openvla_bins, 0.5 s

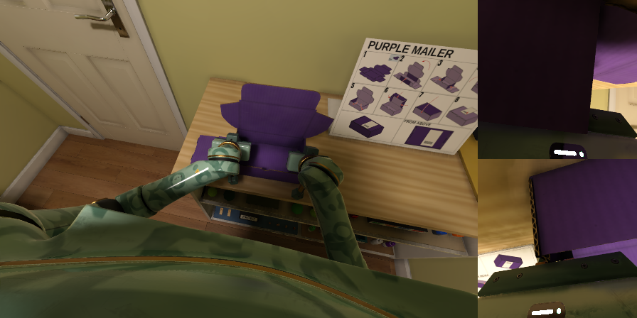R 203 -14 616, 12 -26 96, -99 -15 8, 10. L -9 -61 651, 13 -33 94, -99 -15 9, 2. Base. Camera 570, 0 -48 -88

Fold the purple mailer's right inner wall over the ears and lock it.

130 136 141 129 128 127 21 128 128 128 128 128 128 0 128 128 128
